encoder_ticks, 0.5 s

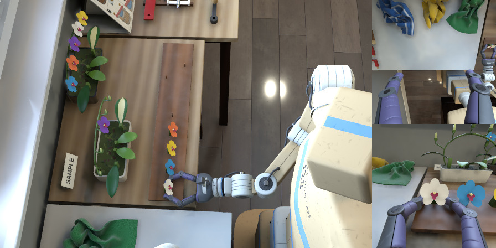R joints 2 2 -50 82 49 -8 98, 475 -130 24, 98 -2 -21, -2 -100 0, 27, tips 0 -22 146, 0 22 146. L joints 141 7 -146 60 -85 64 -150, 452 281 388, 0 0 -100, 0 -100 0, 126, tips 0 75 146, 0 -74 147. Torso joints 496. Base. Camera 322 420 1664, 6 -43 -90, -100 -3 -5
2071,2073,1482,2983,2611,1962,3166,27,0,-22,146,0,22,146,3654,2123,387,2726,1084,2777,338,126,0,75,146,0,-74,147,496,0,0,2048

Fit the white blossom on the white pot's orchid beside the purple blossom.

2071,2073,1482,2982,2610,1962,3166,13,0,-15,146,0,13,146,3654,2122,387,2726,1085,2777,338,126,0,75,146,0,-74,147,496,0,0,2048
